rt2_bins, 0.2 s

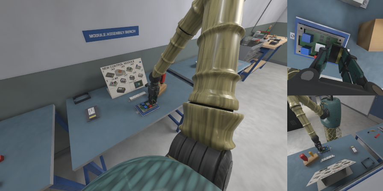R 500 -528 914, 1 0 -100, -17 -99 0, 31. Base. Head -43 42. Camera 111 -58 1514, 54 -51 -67, -68 -73 0

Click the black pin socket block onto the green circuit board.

0 128 128 123 127 129 128 203 128 128 128 128 128
